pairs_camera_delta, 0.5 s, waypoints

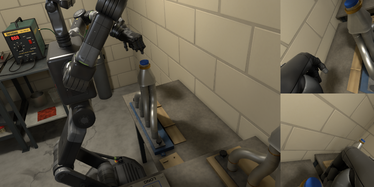R 9 -209 1081, 46 78 42, 78 -13 -61, 0, tips 21 44 80, 18 45 124, 6 44 74, -10 40 66, -23 39 60. L -53 -277 1344, 11 84 53, -88 -17 45, 36, tips 15 -12 124, 15 -81 125, 6 -44 74, -10 -40 66, -21 -39 59. Base. Camera 876, -13 -83 -53

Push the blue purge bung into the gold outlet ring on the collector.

R: position x=-4 y=-25 z=-15 rotation rx=-0.1 ry=+0.0 rz=+0.0 thumb thumb_x=+0 thumb_y=+1 thumb_z=+0 index index_x=-1 index_y=+3 index_z=+1 middle middle_x=+0 middle_y=+0 middle_z=+0 ring ring_x=+0 ring_y=+0 ring_z=+0 little little_x=+0 little_y=+0 little_z=+0 | L: position x=+0 y=+0 z=+0 rotation rx=+0.0 ry=+0.1 rz=-0.1 thumb thumb_x=+0 thumb_y=+0 thumb_z=+0 index index_x=+0 index_y=+0 index_z=+0 middle middle_x=+0 middle_y=+0 middle_z=+0 ring ring_x=+0 ring_y=+0 ring_z=+0 little little_x=+0 little_y=+0 little_z=+0 | base forward=+0 left=+0 turn_left=+0.0
